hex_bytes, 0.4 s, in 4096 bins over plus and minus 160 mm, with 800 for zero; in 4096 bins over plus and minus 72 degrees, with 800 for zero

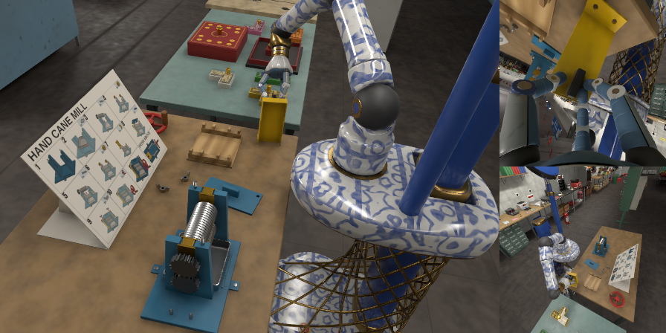R 147 654 1118, -1 65 -76, 100 -1 -2, 21, tips 0 -36 146, 9 5 147, -9 5 147. Base. Camera 807, 5 65 76, 100 -8 0

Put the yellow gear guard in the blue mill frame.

7FE7FD820800800800E058008738067E27ED7ED81F7ED7ED800800800
